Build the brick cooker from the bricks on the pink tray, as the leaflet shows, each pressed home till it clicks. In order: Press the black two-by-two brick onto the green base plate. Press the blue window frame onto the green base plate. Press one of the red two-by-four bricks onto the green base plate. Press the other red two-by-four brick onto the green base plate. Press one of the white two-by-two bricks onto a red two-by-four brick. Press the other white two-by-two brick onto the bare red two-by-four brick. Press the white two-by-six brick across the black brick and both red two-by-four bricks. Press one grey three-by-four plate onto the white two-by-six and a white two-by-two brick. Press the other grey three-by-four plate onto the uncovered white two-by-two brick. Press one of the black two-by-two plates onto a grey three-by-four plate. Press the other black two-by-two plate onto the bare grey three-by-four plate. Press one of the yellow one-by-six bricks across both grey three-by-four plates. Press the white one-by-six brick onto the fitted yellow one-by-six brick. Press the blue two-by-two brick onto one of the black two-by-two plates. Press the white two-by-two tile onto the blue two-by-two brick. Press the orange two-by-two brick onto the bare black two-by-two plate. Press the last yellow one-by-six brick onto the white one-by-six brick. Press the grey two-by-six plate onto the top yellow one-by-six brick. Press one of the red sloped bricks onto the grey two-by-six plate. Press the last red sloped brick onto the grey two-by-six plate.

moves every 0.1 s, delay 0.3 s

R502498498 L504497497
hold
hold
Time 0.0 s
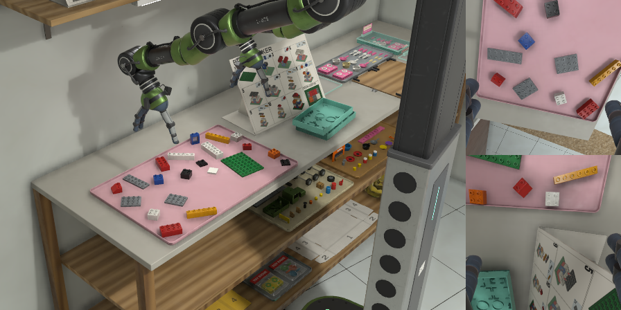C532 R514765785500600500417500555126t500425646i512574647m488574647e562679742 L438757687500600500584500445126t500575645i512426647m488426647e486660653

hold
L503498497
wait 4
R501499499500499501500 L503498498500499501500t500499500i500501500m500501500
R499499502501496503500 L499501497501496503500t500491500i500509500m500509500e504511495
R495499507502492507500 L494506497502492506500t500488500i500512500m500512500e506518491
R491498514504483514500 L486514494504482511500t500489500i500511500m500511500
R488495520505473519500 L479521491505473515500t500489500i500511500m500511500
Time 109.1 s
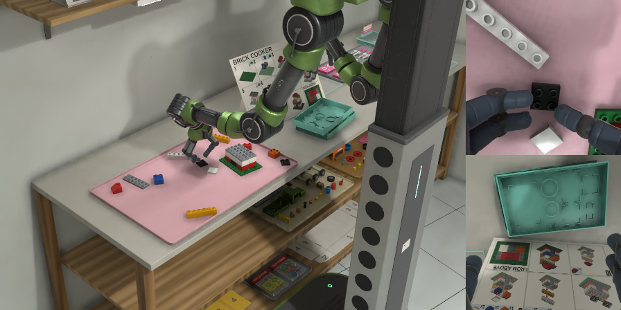C532 R582763823500600500439500420126t500425646i512574647m488574647e612743742 L470810734501600501584498555020t500519629i512482631m488482631e519737669

hold
hold
hold
Lt500496501i500505500m500505500
hold
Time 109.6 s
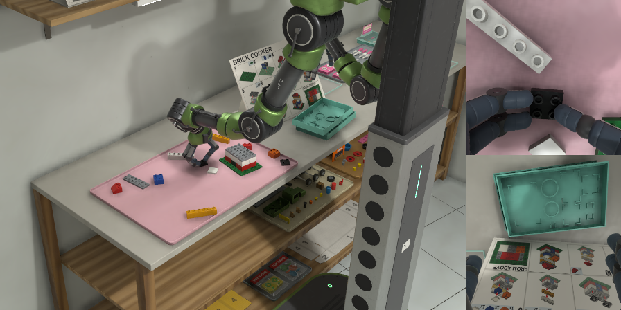C532 R582763823500600500439500420126t500425646i512574647m488574647e612743742 L470814734502600501583498555020t500519629i512482631m488482631e519737669

Lt500495500i500505499m500505499
Li500501500m500501500
Lt500496498i500503498m500503498
Lt500493496i500505497m500506497
Lt500491494i500507496m500508496
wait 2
L501492499m500507496
L503482499
L514468499500499500500
L529459497500497500500
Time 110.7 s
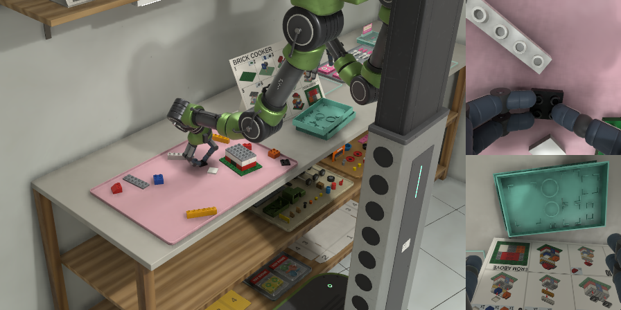C532 R582763823500600500439500420126t500425646i512574647m488574647e612743742 L470814734502600501583498555015t500516630i512485631m488485631e519737669

L549459496500495500500
L564464494500494499500
L575472494500494499500
L578479493
L573487493
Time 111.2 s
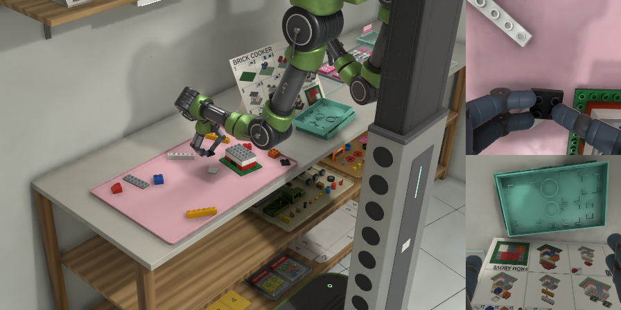C532 R582763823500600500439500420126t500425646i512574647m488574647e612743742 L479802733501600501582499558015t500516630i512485631m488485631e526740665

L563495494501499499500
L546502495
L530507497
L515507498
L507504499500500499500
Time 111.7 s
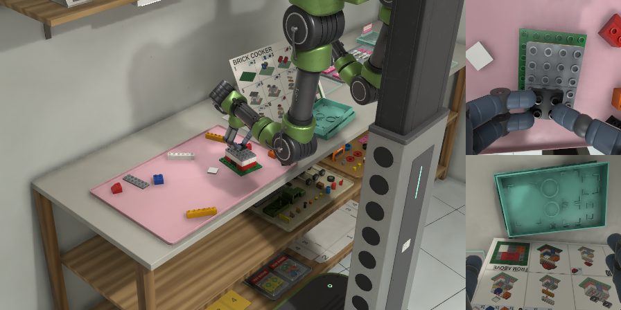C532 R582763823500600500439500420126t500425646i512574647m488574647e612743742 L507795731501600501579498561015t500516630i512485631m488485631e542745652

hold
L501500499
hold
hold
L501503499501499500500
L501507498
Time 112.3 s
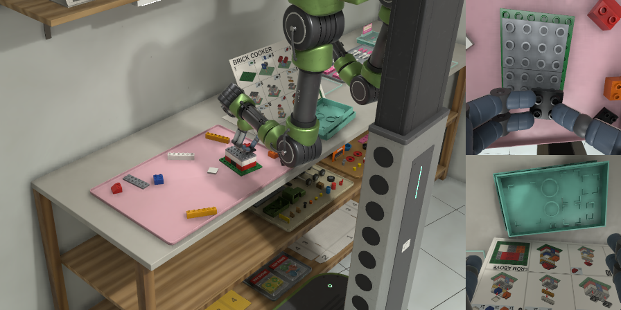C532 R582763823500600500439500420126t500425646i512574647m488574647e612743742 L512797731503600501579497561015t500516630i512485631m488485631e546745648

L501508498
L501507498
L500505500
hold
L499501500
L499500498
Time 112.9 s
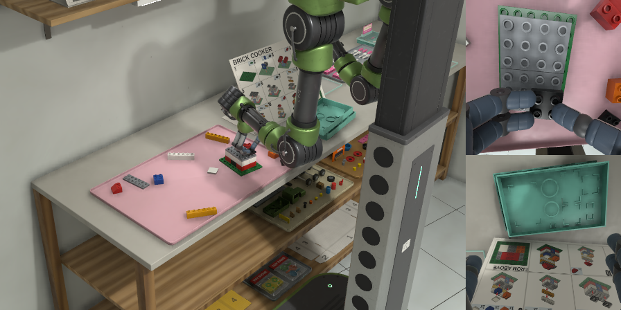C532 R582763823500600500439500420126t500425646i512574647m488574647e612743742 L513800731503600502578497562015t500516630i512485631m488485631e546745647

L500500497
L502500497
L503500498
L503500500
L501500501
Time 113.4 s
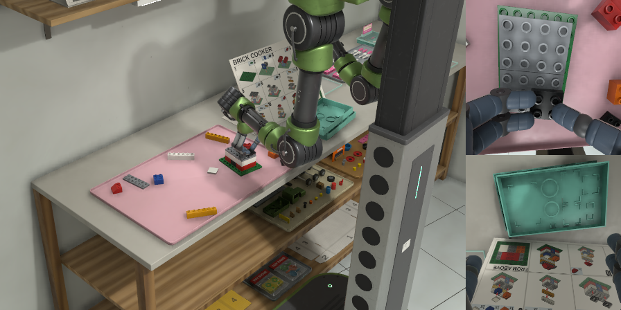C532 R582763823500600500439500420126t500425646i512574647m488574647e612743742 L512800731503600502578497562015t500516630i512485631m488485631e546745647

L500501500
L499503499
L499505499
L500507499
L500509498
